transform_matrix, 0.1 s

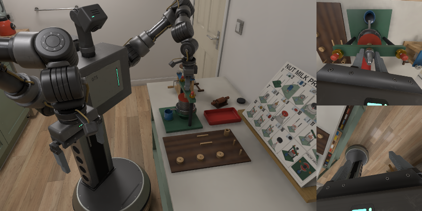R 423 -386 344, 0 0 -100, 0 -100 0, 110. L 413 293 215, 0 0 -100, -48 87 0, 30. Base. Camera 810 -620 768, -44 70 -56, 85 53 -2
right matrix: 1.000 -0.001 0.000 0.423 -0.001 -1.000 0.000 -0.386 0.000 0.000 -1.000 0.344; gripper: 0.110
left matrix: -0.875 -0.485 0.001 0.413 -0.485 0.875 -0.001 0.293 -0.001 -0.001 -1.000 0.215; gripper: 0.030
base: 0.000 0.000 0.000

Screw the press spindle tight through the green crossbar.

left matrix: -0.875 -0.484 0.001 0.413 -0.484 0.875 -0.001 0.293 -0.001 -0.001 -1.000 0.215; gripper: 0.041
base: 0.000 0.000 -0.001
